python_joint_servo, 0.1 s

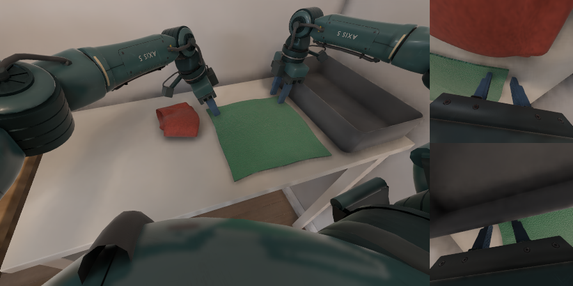R joints 96 65 -98 81 -83 85 -67, 494 -421 815, 2 8 -100, -99 12 -1, 40. L joints 95 -20 -107 36 -56 66 -47, 518 -202 817, -3 -39 -92, 99 -11 1, 40. Torso joints 248. Base. Head -23 49. Camera 99 -29 1172, 60 -25 -76, -39 -92 0
right.servo_j([1.672, 1.136, -1.717, 1.420, -1.449, 1.484, -1.172])
right.gripper.move(0.040)
left.servo_j([1.651, -0.342, -1.868, 0.631, -0.981, 1.152, -0.820])
left.gripper.move(0.040)
torso.move(0.248)
base.move(0.000, 0.000, 0.000)
head.move(-0.400, 0.861)

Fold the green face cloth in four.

right.servo_j([1.665, 1.131, -1.720, 1.415, -1.446, 1.480, -1.172])
right.gripper.move(0.027)
left.servo_j([1.642, -0.359, -1.872, 0.604, -0.984, 1.164, -0.832])
left.gripper.move(0.027)
torso.move(0.246)
head.move(-0.397, 0.860)
